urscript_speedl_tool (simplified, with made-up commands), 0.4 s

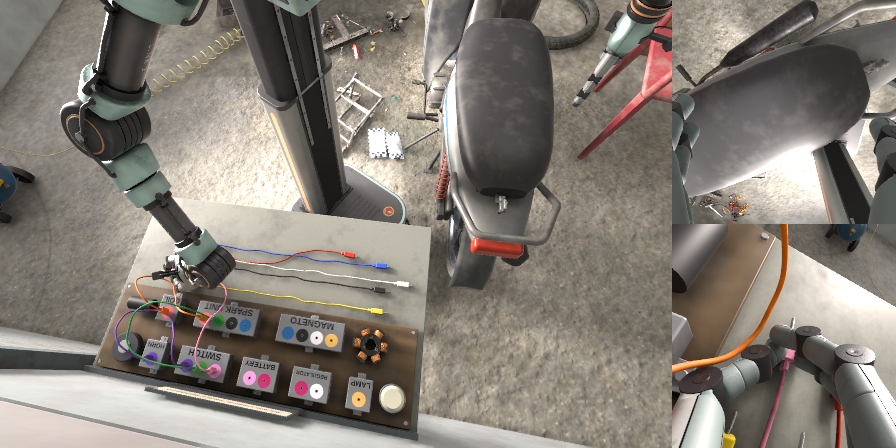R -496 826 241, -75 64 15, -15 -39 91, 0, tips 0 -6 144, 12 -2 144, -12 13 148. L 500 623 589, 0 100 0, -65 0 -76, 126, tips 0 75 145, 12 -74 147, -12 -74 147. Base. Camera 844, -9 91 40, 100 10 0

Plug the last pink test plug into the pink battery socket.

right: speedl(in_tool([0.063, 0.043, -0.086, 0.13, 0.15, 0.32]), a=5)
right: rq_move(255)
right: set_thumb([0.000, -0.017, 0.010])
right: set_index([0.000, 0.014, 0.006])
right: set_middle([0.000, 0.014, 0.006])
left: speedl(in_tool([0.000, 0.001, 0.000, 0.00, 0.00, 0.00]), a=5)
left: rq_move(0)
left: set_thumb([0.000, 0.000, 0.000])
left: set_index([0.000, 0.000, 0.000])
left: set_middle([0.000, 0.000, 0.000])
set_base([0.000, 0.000, 0.000])
